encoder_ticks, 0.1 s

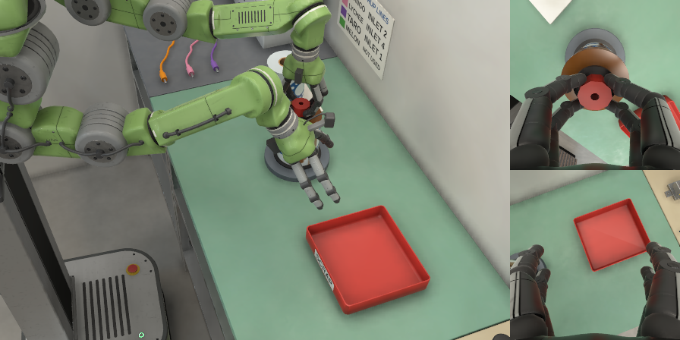R joints 14 -20 93 45 149 101 -121, 607 -331 236, 53 -13 -84, -25 -97 0, 126, tips 18 -74 147, 18 74 147, -18 74 147, -18 -74 147. L joints -25 58 13 32 133 130 -56, 643 -67 183, 0 0 -100, 82 -57 0, 21, tips 19 19 146, 18 -18 145, -18 -19 146, -18 18 145. Torso joints 806. Base. Camera 271 -1090 1128, 17 66 -73, 97 -24 0
2210,1821,3106,2554,3741,3198,669,126,18,-74,147,18,74,147,-18,74,147,-18,-74,147,1760,2707,2196,2417,3563,3523,1407,21,19,19,146,18,-18,145,-18,-19,146,-18,18,145,806,0,0,2048

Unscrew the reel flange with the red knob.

2211,1819,3106,2556,3742,3198,668,126,18,-74,147,18,74,147,-18,74,147,-18,-74,147,1760,2722,2155,2451,3551,3541,1720,6,18,1,138,18,6,134,-18,8,133,-18,-6,133,807,0,0,2048
